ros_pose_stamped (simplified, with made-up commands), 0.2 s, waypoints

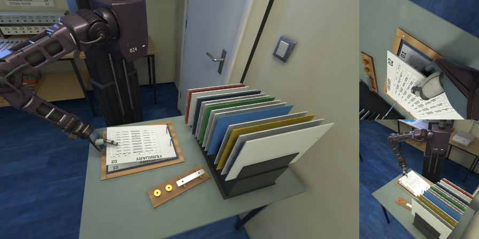R 244 -305 51, 82 57 -6, 5 -18 -98, 9, tips 13 28 104, 17 51 106, 3 49 106, -11 46 103, -24 46 92. Base. Camera 703 -518 660, -39 61 -70, 81 59 6
pose: {position: {x: 0.2442, y: -0.3049, z: 0.0508}, orientation: {x: -0.674, y: 0.278, z: -0.369, w: 0.577}}
gripper: {position: 0.0094}
thumb: {thumb_x: 0.0126, thumb_y: 0.0281, thumb_z: 0.1039}
index: {index_x: 0.0175, index_y: 0.0511, index_z: 0.1056}
middle: {middle_x: 0.0034, middle_y: 0.0490, middle_z: 0.1056}
ring: {ring_x: -0.0105, ring_y: 0.0461, ring_z: 0.1026}
little: {little_x: -0.0236, little_y: 0.0459, little_z: 0.0916}
base: {forward: 0.0000, left: 0.0000, turn_left: 0.000}

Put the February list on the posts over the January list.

pose: {position: {x: 0.2305, y: -0.3226, z: 0.0470}, orientation: {x: -0.705, y: 0.296, z: -0.345, w: 0.544}}
gripper: {position: 0.0107}
thumb: {thumb_x: 0.0127, thumb_y: 0.0273, thumb_z: 0.1039}
index: {index_x: 0.0175, index_y: 0.0514, index_z: 0.1056}
middle: {middle_x: 0.0034, middle_y: 0.0492, middle_z: 0.1054}
ring: {ring_x: -0.0095, ring_y: 0.0465, ring_z: 0.1021}
little: {little_x: -0.0236, little_y: 0.0466, little_z: 0.0917}
base: {forward: 0.0000, left: 0.0001, turn_left: 0.000}
